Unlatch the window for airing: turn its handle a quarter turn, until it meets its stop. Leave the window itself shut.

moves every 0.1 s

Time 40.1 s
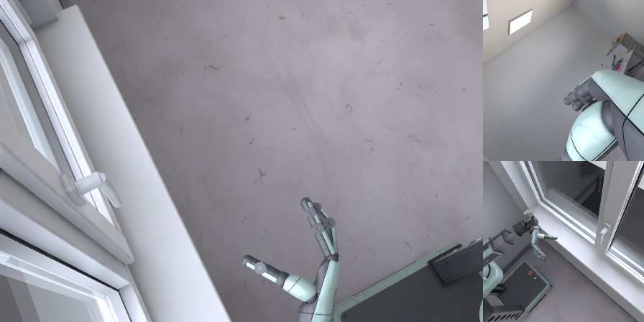C569 R512686294431495573572484567096t515488623i521606624m504606625r487607622e551702243

R499500500
R494501504500497500500t500503501i500497501m500496500r500496500
R486502510501491501500t500507501i500493501m500493500r500493500
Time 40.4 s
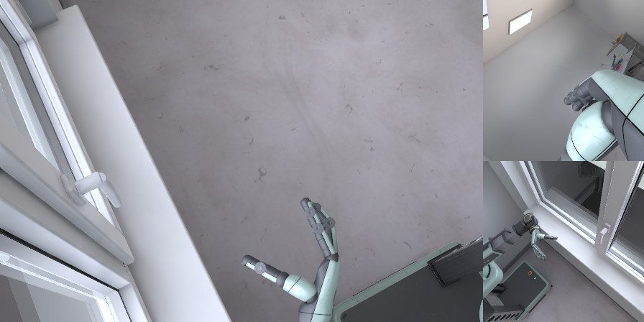C569 R512686294431495572572484568096t515488623i521605624m504606625r487606622e551702243

R476503518501485502500t500510501i500490501m500490500r500490500
R468505525501479503500t500511500i500490500m500489500r500490500
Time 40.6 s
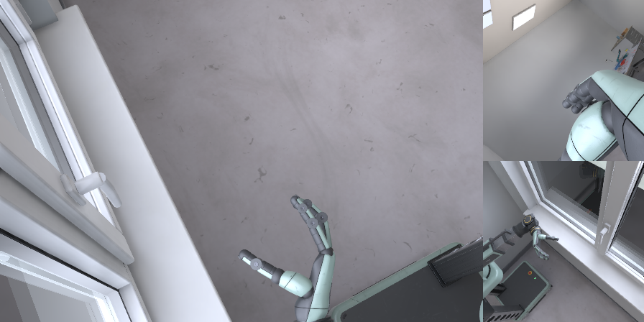C569 R509686296427494568568484572089t515495624i521598626m504600625r488600622e551702246

R464506529501475503500t500510500i500490500m500489500r500489500
R461507530501473503500t500511500i500490500m500489500r500489500
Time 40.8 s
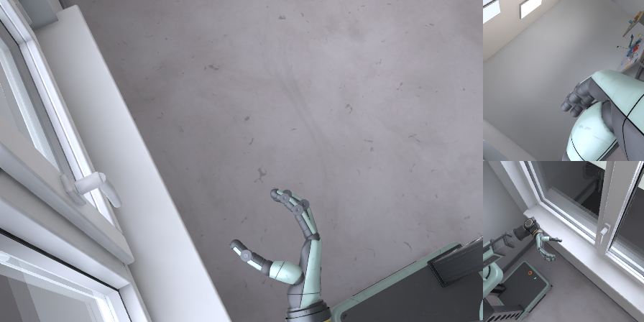C569 R503687300420493559560485579076t515501624i521592625m504592625r488593622e552703251

R461507530501472503500t500511500i500489500m500489500r500489500
R461507530501472503500t500502500i500501500m500499500r500495500
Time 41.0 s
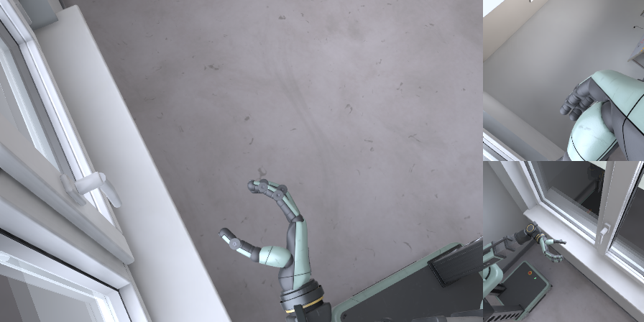C569 R497688304412491547548485586062t515508624i521585626m504586625r488586622e553705257

R461508529502472503500t500510500i500496500m500498500r500495500
R462507528502473502500t500501500i500498500m500498500r500499500
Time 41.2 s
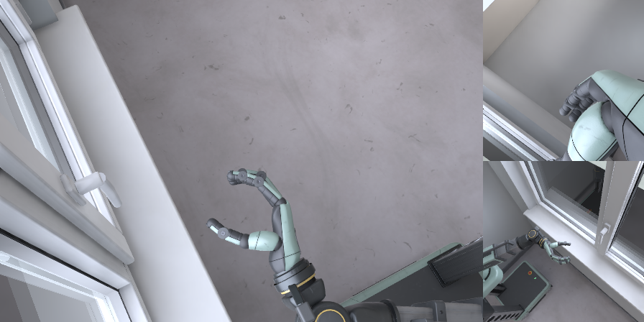C569 R492689307408490538539485591061t515509624i521586626m504585625r488584622e553707265

R463506526501473502500t500504500m500495500r500497500
R464505525501472502500t500499500i500499500m500499500r500498500
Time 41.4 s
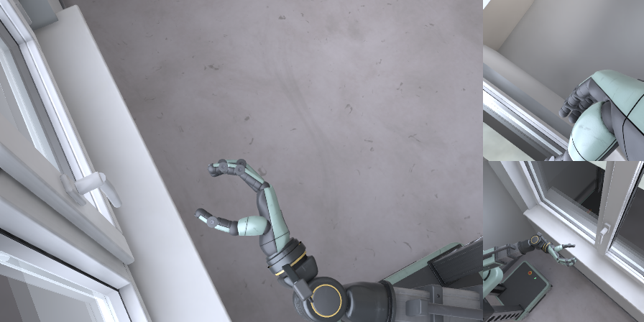C569 R485690311403488521523485596055t515513624i521582626m504582625r488582622e552708272

R465504523500472501500t501512499i500494500m500498500
R467502521500472500500t500501500i500499500m500498500
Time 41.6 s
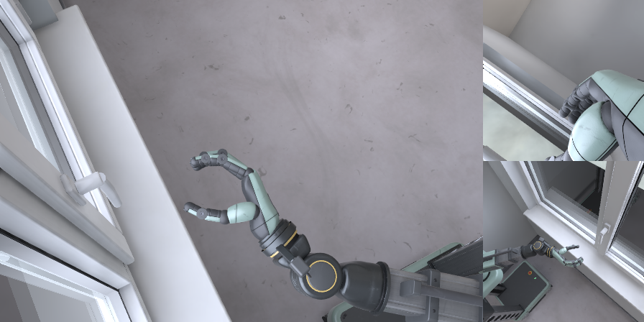C569 R481690314401486510512485598054t515513624i521582626m504582625r488581622e551709280

R469500518499472498500t500503500i500498500
R471498515498472497500t499495500
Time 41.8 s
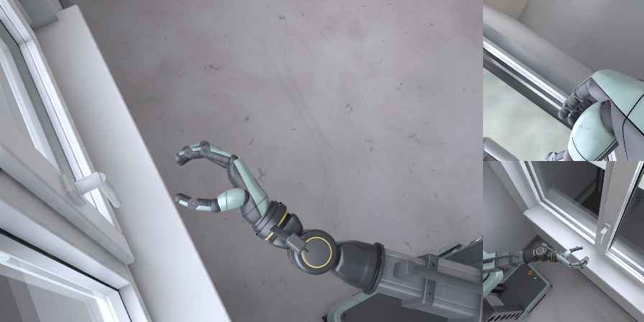C569 R475691317401486493495484599048t515517624i521580626m504580625r488580622e550709287

R473496511497473495500
R475494508496474493500
